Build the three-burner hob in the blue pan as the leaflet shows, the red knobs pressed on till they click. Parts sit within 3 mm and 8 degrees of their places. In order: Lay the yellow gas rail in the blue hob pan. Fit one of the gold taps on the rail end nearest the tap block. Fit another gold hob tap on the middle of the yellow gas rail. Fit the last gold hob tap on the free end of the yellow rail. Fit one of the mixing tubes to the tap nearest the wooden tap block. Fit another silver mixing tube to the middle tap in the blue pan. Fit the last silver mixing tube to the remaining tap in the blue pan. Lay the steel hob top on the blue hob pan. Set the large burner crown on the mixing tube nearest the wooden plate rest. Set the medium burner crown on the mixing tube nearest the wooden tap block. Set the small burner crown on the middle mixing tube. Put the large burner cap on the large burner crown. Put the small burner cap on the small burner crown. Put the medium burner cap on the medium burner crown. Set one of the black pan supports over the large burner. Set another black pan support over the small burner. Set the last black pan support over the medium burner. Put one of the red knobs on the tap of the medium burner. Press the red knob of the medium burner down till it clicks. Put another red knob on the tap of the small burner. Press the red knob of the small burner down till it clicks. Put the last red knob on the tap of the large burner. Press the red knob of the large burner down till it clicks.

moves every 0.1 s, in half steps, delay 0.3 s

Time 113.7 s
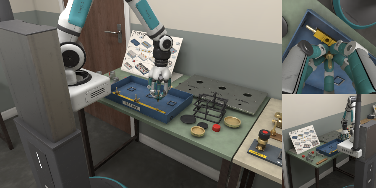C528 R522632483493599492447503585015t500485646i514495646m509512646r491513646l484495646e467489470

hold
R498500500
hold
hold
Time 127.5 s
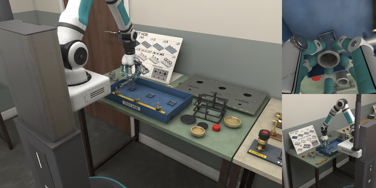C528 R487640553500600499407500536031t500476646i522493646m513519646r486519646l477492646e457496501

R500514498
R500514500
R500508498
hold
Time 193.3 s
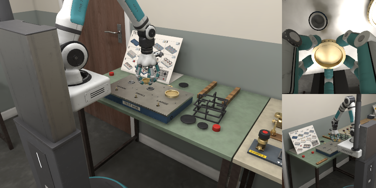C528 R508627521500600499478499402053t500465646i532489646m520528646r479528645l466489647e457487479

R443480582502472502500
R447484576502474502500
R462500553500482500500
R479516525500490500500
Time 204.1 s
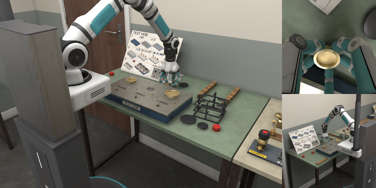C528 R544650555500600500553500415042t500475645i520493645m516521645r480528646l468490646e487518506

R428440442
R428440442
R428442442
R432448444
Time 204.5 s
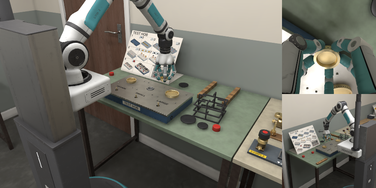C528 R534636547500600500553500415042t500475645i520493645m515521645r479528646l468490646e477504498

R451476460t500513494i483507490m487485490r513480490
R475504479
R492510492
hold
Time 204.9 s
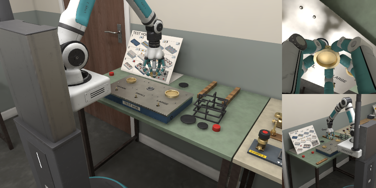C528 R518623535501600500553500415042t500475645i520493645m515521645r479528646l468489646e462491485

hold
R500518496
R500538496
R500550498m488484490l522508490
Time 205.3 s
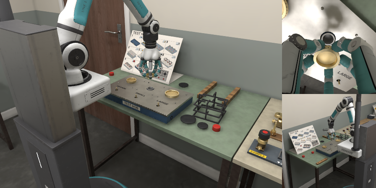C528 R515624532500600500553500415042t500475646i520494645m515522645r479528646l468489646e461490484

R500548498
R500536498
R500526496
R500520496
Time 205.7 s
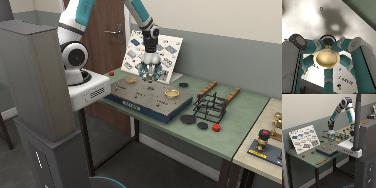C528 R515632532500600500553500415042t500475646i520494645m515522645r479528646l468489646e465492487

R500518498
R500516500
R498514500i483506491
R500508498
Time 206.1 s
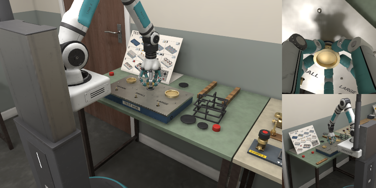C528 R515639532500600500553500415042t500475646i520494645m515521645r479528646l468489646e468495491

hold
hold
hold
Rt500507497i491503496m493492496r507489496l512505496
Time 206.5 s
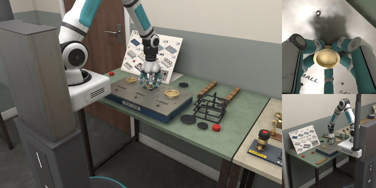C528 R515642532500600500553500415042t500475646i520493646m515521645r479528646l468489646e470497492

Rt500501500i499500500m500499500r500499500l501500500
Rt500499500i501500500m500501500r500501500l499500500
Rm500501500r500501500
Rt500500499i500500499m500501499
Rt500499500i501500500m501501500r500501500l499500500
Rt500495500i505499500m503504500r497504500l496499500
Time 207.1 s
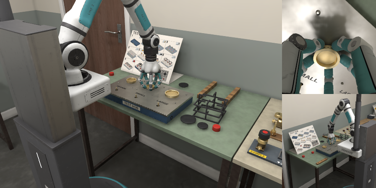C528 R515642532500600500553500415045t500473646i522492646m516523646r478529647l466489646e470497492

Rt500488500i514496500m506508501r494508500l491497500
Rt500486500i518495500m507510501r494509500l489497500
Rt500491500i513496500r496505499l493498500
Rm503504500r499501499l497499500
Rm502502500r501499500l501500500
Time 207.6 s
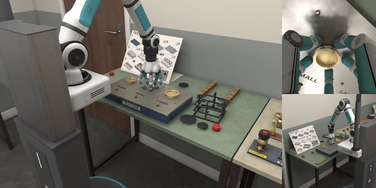C528 R515642532500600500553500415060t500464646i530490646m520528646r474535647l460487646e470497492

hold
Rr502498500l503501500
Rr502498500
Rr502497500l503501500
hold
R498490498
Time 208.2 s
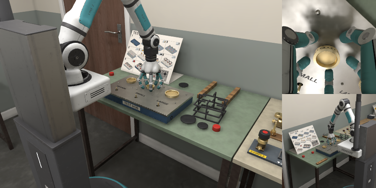C528 R515642532500600500553500415070t500458646i540487646m525534647r474536646l458486646e470497492

R498472498
R500460498
R500458498
R500470498
R500486498
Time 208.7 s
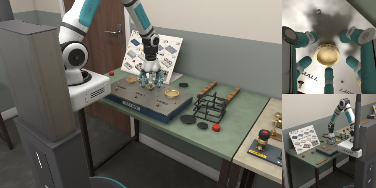C528 R515640532500600500553500415069t500458646i540487646m525534647r475534646l459487646e469496491

hold
R500498498
hold
Rt500503501i500500501m499499501r501500501l501501501
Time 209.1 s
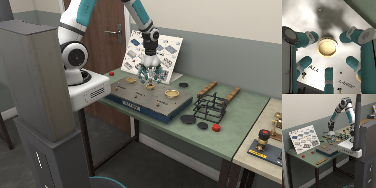C528 R515633532500600500553500415069t500458646i540487646m525534647r475534646l460487646e466493488

Rt500519502i496502503m497496503r504497503l506504503
Rt500540499i496504508m493491508r508492508l510508508
Rt500555488i488508508m492490507r510490507l511509507
Rt500547482m492490504r509490504l510508504
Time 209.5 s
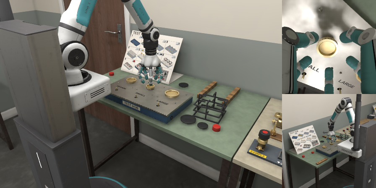C528 R515633532500600500553500415067t500460647i540487647m525534647r475534647l460487647e466493488

Rt500526486m495494501r506494501l507505501
Ri495502500m497496500r504496500l505503500
Rt500505496i495502500m497496500r503497500l504502500
Rm498498500l502501500
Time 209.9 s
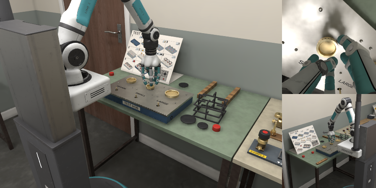C528 R515633532500600500553500415036t500518636i531494656m517525655r484525655l470496655e466493488

R506496488498500500500r501499500
R519492471496498500500
R536490447494494500500
R548492428492492502500i501500500
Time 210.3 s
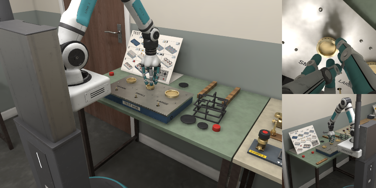C528 R515633532500600500553500415035t500525631i526496656m515521655r488522655l474498655e466493488

R557492416492492502500
R559494412490492502500i501500500
R557494414490492500500i500500499
R557494416490490500500i499500500
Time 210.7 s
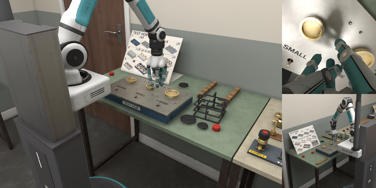C528 R524632520499600495557496418035t500526630i525496656m514521655r488522655l474498655e468493485

R557492414490490500500
R557492414490490502500
R557494416490492502500
R557496418488492500500i501500500
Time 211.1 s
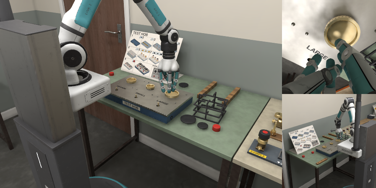C528 R537631501499599488563491422035t500526630i526496656m514521655r488522655l474498655e473494479

R546508431490492500500
R529526455i501500500
R513542476496498500500i500500499
R504548490i499500500
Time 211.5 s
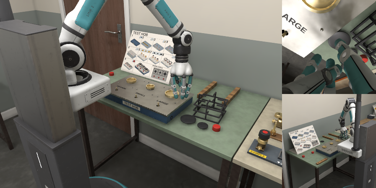C528 R549630483499598481567486427035t500526630i525496656m514521655r488522655l474498655e479496474

R500538498
R498518500
R496502500
Ri501500500
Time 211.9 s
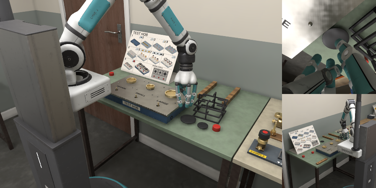C528 R553639478499598479569485429035t500526630i526496656m514521655r488522655l474498655e487501474

hold
Ri501500500
R498502500i500500499
R498520504i499500500
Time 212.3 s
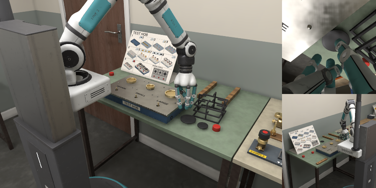C528 R552640478499598479569485429035t500526630i525496656m514521655r488522655l474498655e488502474

R498540508
R498542508
R498534502
R498524496i501500500
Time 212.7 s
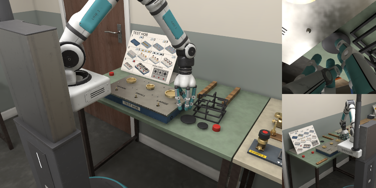C528 R552643479499598479569485429035t500526630i526496656m514521655r488522655l474498655e489503475

R498518490
R499510484i501500500
R501498478i499500500
R501480482i499500500
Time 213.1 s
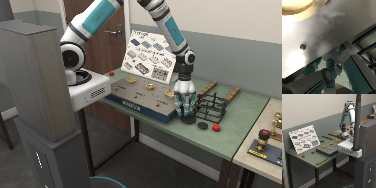C528 R552651479499598478569485429035t500526630i525496656m514521655r488522655l474498655e493508476

R498466490
R498456498
R498452502
R498468502
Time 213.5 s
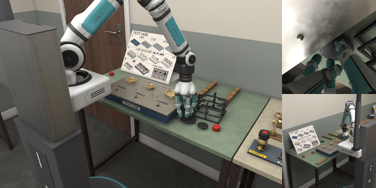C528 R553650476499598479569485429035t500526630i526496656m514521655r488522655l474498655e493507474

R498488500
hold
hold
R498478500
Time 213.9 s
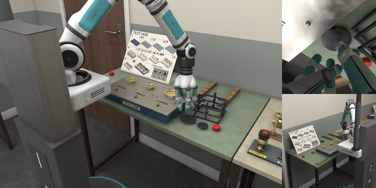C528 R552642476499598479569485429035t500526630i525496656m514521655r488522655l474498655e489503473

R498456500
R498450500
R498458500
R500476500
R500490500
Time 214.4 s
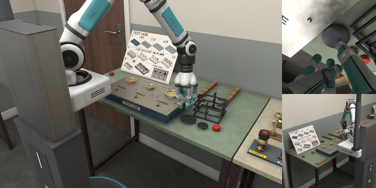C528 R552637476499598479569485429035t500526630i525496656m514521655r488522655l474498655e486501473

R498498498
hold
hold
hold
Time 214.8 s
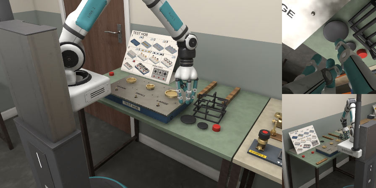C528 R552632476499598479569485429035t500526630i525496656m514521655r488522655l474498655e483498472

Rt500495504i503499500m502502500r498503500l497499500
Rt500470519i518493501m512515502r487515502l482492502
Rt500439526i540484499m526534499r473533499l461483499
Rt500414517i552479493m533544493r466543493l450477493
Rt500416498i544482489m528537489r471537489l457481489
Rl474489491
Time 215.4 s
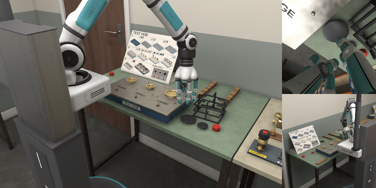C528 R552632476499598479569485429036t500517637i529495656m517525656r484526656l469497656e483498472

Rt500474491r492510495
Rt500491496
hold
R498494500i501500500m500501500
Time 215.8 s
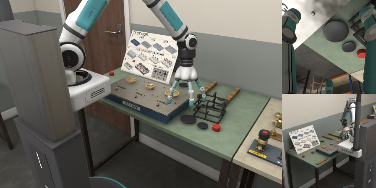C528 R552632476499598479569485429157t500415649i583473648m551570648r449571648l417473648e483498472

R498484500
R498482500
hold
hold
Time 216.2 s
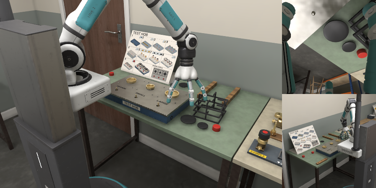C528 R552631476499598479569485429158t500410646i586472646m553573646r447573647l415473647e483498472

hold
Rt500506503i497501502m498497502r502498501l502501501
Rt500533510i482507507m489485507r510487506l514506506
Rt500565508i461516510m475467510r524470510l535515510
Rt500588492i452520508m469459508r531461508l546520508
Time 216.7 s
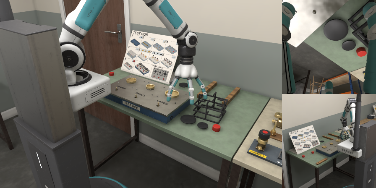C528 R552629476499598479569485429158t500410646i586472646m553573646r447573647l415473647e482497472

Rt500582474i456518502m472462502r528465504l543519503
Rt500550476i473510499m483477499l526512500
Rr509489499
Rt500507494i494502499m496495499r506492498l508503499
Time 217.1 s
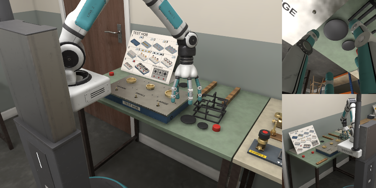C528 R552629476499598479569485429077t500474656i554485657m532545657r467548656l444485656e482497472

Rl506502499
R498508502
R496526508r501499500
R496542512
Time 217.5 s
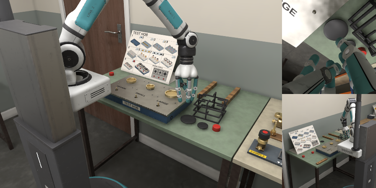C528 R552629476499598479569485429038t500524632i527495656m516523656r485525656l470497656e482497472

R496550508
R498540504
R498518502
R498502500
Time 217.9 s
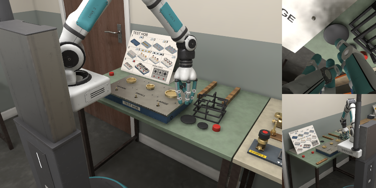C528 R552635478499598478569485429036t500525630i526496655m514521655r487523656l473498655e485500473

hold
R498498498
R498510500
R500532502
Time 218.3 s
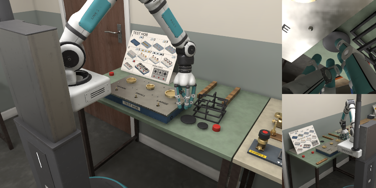C528 R552640479499598479569485429035t500525630i525496655m514521655r487522656l474498655e488502474

R500542504
R498538502
R498530498
R498524496
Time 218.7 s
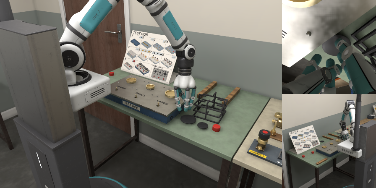C528 R552645479499598479569485429035t500525630i525496655m514521655r487522656l474498655e489504475

R498516490
R501506482
R501500476
R501498474
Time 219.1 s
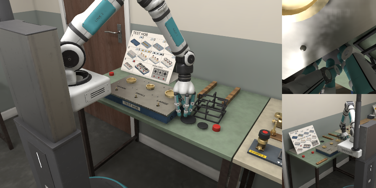C528 R552652479499598478569485429035t500525630i525496655m514521655r487522656l474498655e494508476

R499488478
R498472488
R498458496
R500452502
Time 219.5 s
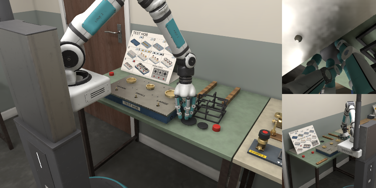C528 R552652474499598479569485429035t500525630i526496655m514521655r487522656l474498655e494508474

R500460502
R498480500
hold
hold
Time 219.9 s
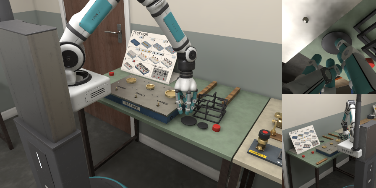C528 R552643474499598479569485429035t500525630i526496655m514521655r487522656l474498655e490504472

hold
R498480500
R498462500
R498456500
R498464500
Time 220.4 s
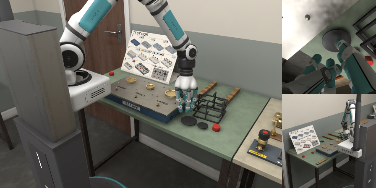C528 R552642474499598479569485429035t500525630i526496655m514521655r487522656l474498655e489503472

R500478500
hold
R498498498
hold
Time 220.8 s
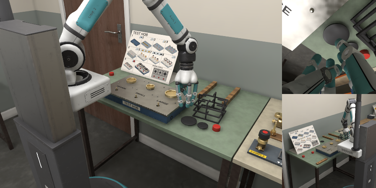C528 R552634474499598479569485429035t500525630i526496655m514521655r487522656l474498655e484499471

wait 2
Rt500495504i503499500m502503500r498503500l497499500
Rt500470519i518493502m512516502r488515502l482492502
Rt500439526i540484499m526534499r473533499l461483499
Rt500414517i551480493m533544493r465543493l449478493
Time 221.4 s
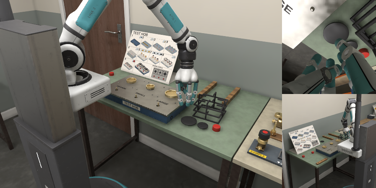C528 R552633474499598479569485429035t500525630i526496655m514521655r487522656l474498655e484499471

Rt500416498i543483489m527537489r471537489l457481489
Ri526490491
Rt500474492m508510495
Rt500491496r497504498
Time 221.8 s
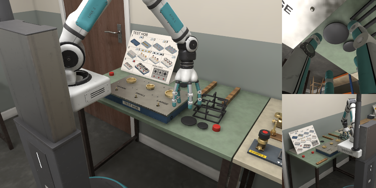C528 R552633474499598479569485429112t500450657i567479654m541557654r459557654l432480654e484499471

Ri502499499
R498496494502506498500t500503499i498500500m498497500r502497500l503501500
R500494488506516496500t500507500i494502500m495494500r504494500l507502500
R501492478510530496500t500510500i491503500m494492500r505492500l509503500
